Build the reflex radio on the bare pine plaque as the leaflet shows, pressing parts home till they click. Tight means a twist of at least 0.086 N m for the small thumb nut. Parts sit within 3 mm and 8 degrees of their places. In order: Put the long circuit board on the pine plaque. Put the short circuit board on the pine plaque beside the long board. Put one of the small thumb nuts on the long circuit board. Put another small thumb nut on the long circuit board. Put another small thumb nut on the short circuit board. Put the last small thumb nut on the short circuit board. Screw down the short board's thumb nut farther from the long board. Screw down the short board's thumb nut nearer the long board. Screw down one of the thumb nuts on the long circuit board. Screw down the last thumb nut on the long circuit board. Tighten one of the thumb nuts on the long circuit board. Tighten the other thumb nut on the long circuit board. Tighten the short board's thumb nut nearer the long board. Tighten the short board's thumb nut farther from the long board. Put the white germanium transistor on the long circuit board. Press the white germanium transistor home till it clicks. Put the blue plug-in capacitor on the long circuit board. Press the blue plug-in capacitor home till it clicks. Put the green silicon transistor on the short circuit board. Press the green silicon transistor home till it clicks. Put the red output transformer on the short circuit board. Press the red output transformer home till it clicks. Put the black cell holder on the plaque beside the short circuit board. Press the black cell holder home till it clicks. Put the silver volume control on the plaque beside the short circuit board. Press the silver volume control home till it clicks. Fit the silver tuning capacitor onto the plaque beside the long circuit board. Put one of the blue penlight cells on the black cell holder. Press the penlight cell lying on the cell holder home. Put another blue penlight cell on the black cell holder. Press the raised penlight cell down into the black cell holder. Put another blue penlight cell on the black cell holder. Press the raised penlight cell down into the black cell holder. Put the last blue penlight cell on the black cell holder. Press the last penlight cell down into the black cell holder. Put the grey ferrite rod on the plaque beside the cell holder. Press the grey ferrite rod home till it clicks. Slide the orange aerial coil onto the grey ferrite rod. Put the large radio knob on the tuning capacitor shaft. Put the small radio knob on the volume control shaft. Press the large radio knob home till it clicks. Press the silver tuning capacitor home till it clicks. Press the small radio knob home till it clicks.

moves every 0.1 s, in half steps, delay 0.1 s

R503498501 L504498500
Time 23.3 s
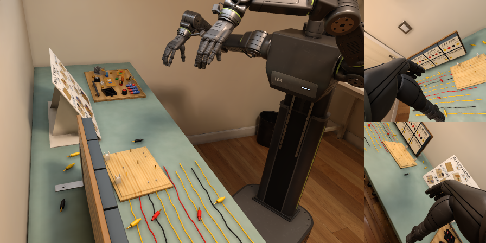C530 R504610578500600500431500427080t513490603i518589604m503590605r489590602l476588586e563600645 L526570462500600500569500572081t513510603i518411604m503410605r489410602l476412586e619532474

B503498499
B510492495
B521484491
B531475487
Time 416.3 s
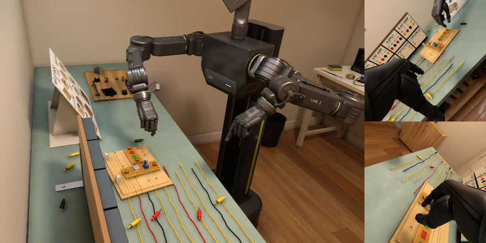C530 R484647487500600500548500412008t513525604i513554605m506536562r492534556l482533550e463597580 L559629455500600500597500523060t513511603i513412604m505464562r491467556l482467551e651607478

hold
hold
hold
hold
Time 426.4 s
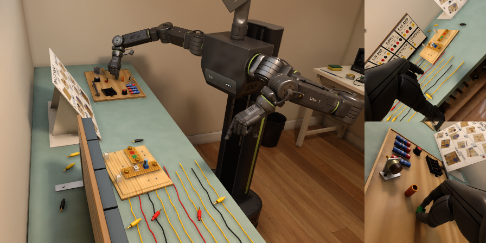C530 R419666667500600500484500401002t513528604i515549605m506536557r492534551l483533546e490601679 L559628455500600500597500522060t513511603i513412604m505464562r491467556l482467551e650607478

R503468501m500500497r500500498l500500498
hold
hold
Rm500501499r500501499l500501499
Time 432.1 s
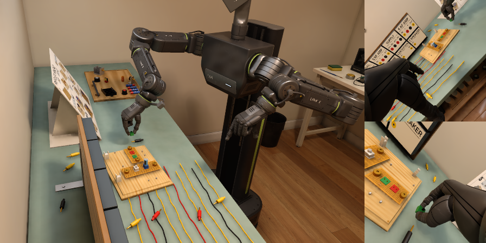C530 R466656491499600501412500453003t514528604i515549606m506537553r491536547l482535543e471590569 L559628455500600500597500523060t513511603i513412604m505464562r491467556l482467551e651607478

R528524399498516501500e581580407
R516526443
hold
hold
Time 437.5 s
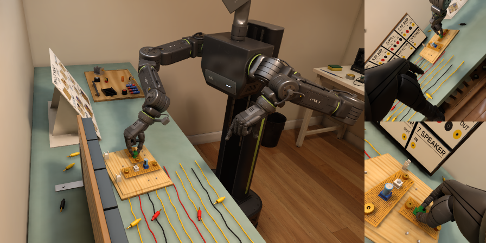C530 R471662473503600491414498449003t513527604i513549605m506537553r491536547l482535543e475605563 L559628455500600500597500522060t513511603i513412604m505464562r491467556l482467551e650607478

R499506503
R499508503
R499508503
hold
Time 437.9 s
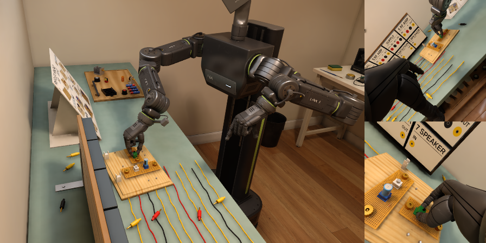C530 R470664473504600491413499451003t513527604i513549605m506537553r491536547l482535543e476606563 L559628455500600500597500522060t513511603i513412604m505464562r491467556l482467551e650607478

hold
hold
hold
hold
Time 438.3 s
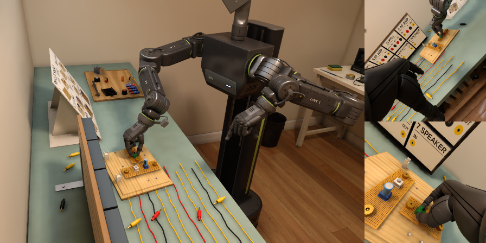C530 R470664473504600491413499451003t513527604i513549605m506537553r491536547l482535543e476606563 L559628455500600500597500522060t513511603i513412604m505464562r491467556l482467551e650607478

Rt500506498i501494498
Rt499500500i500499500
Rt500499500i500501500
Rt500499500i500502500
Rt500498500i500502500
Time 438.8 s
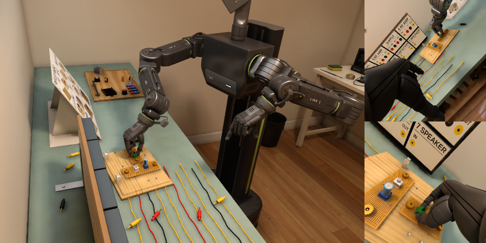C530 R470664473504600491413499451006t513525604i513550605m506537553r491536547l482535543e476606563 L559628455500600500597500522060t513511603i513412604m505464562r491467556l482467551e650607478

Ri500502500
hold
Ri499503500m500500502r500499502l500500501
R502496504503500501500m500498504r500499503l500499503
R504492503508502503500m500499506r501497504l501498506
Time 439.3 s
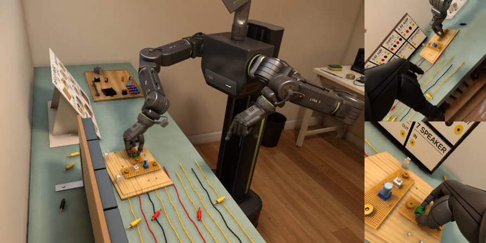C530 R470664473504600491413499451009t513524604i513554605m506537555r491535548l482535544e476606563 L559628455500600500597500522060t513511603i513412604m505464562r491467556l482467551e650607478

R505486502511502504500i500501500m500500503r500499505
R504484500513502505500m500500502l500500502
R504484500513502505500m499500502r500500502l500500501
Rr500500502l500500502
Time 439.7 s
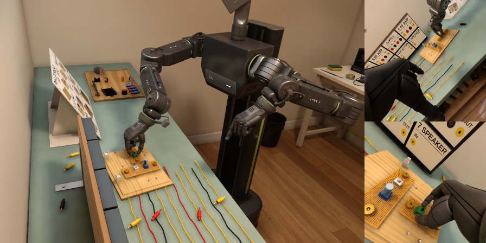C530 R471663473502600497412500452009t513524604i513555605m506536558r492534553l482533548e478605561 L559628455500600500597500522060t513511603i513412604m505464562r491467556l482467551e650607478

Rl500500501
Rm500500502r500500502l500500501
hold
Rm500500502l501500501
hold
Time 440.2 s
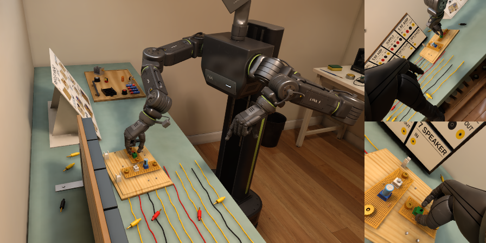C530 R471662473501600500412501453009t513524604i513555605m505536562r492534555l482533550e479604559 L559628455500600500597500522060t513511603i513412604m505464562r491467556l482467551e650607478

Rm500501501
Rt500504500i500495500
hold
Rt500504500i501494500
Rt500504500i501494500
Rt500504500i501494500
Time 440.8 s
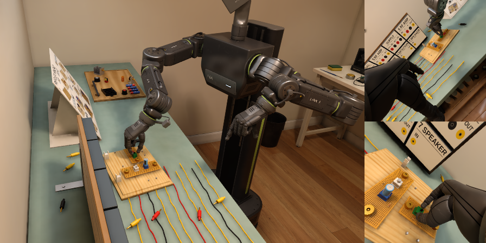C530 R471662473501600500412501453004t513527604i513550606m505537562r492534555l482533550e479604559 L559628455500600500597500522060t513511603i513412604m505464562r491467556l482467551e650607478

Rt500504500i501494500
Rt500504500i501494499
Rt500504500i500498499
R502502504t500504500
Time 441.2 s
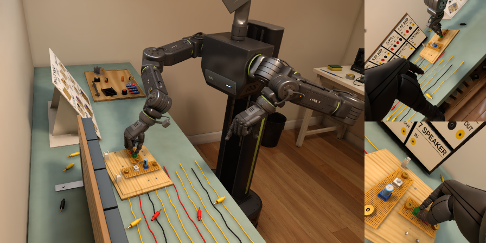C530 R471662473501600500412501453000t513531604i514546606m505537562r492534555l482533550e479604559 L559628455500600500597500522060t513511603i513412604m505464562r491467556l482467551e650607478

R502508504t500503499i501493498
R500512504t501509496i503485495m500500498r500500498l500500498
R499518503t502515493i504478491m500500497e505526502
R501522502t502516493i503479490r500500497
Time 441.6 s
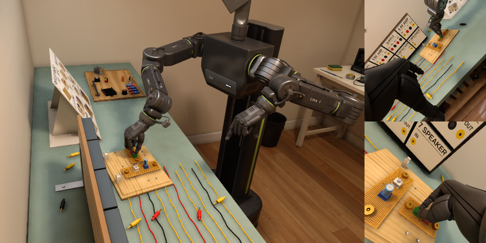C530 R471662473500600500412500453000t513533604i515545606m505537562r492534555l482533550e479604559 L559628455500600500597500522060t513511603i513412604m505464562r491467556l482467551e650607478

R502526504m500500497l501500498
R502528504m500500497r500500498
Rr500500498l501500498
Rm500500497r500500498l500500498
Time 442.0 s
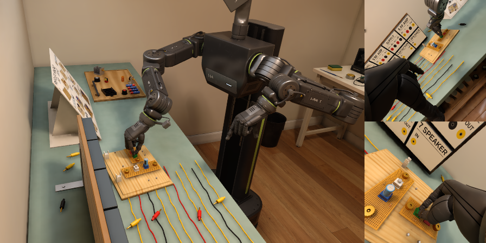C530 R471662473500600499412500453000t511533604i514544606m505537558r492534552l483533547e480607559 L560628455500600500597500523060t513511603i513412604m505464562r491467556l482467551e651607478

hold
Rm500500498r500500498l500500498
Rm500500498r500500498
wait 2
R501520506m500501499r500501499l500501499
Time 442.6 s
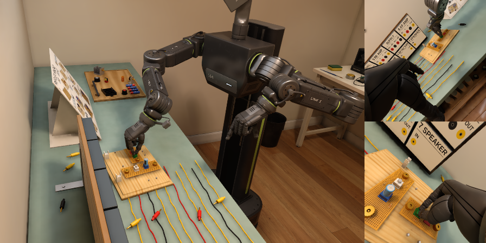C530 R471662473500600499412499453000t511533604i514544606m505537554r492533549l482533544e480607559 L560628455500600500597500522060t513511603i513412604m505464562r491467556l482467551e651606478

R501512506
R500504504
R500496504
Rr499501499l500501499
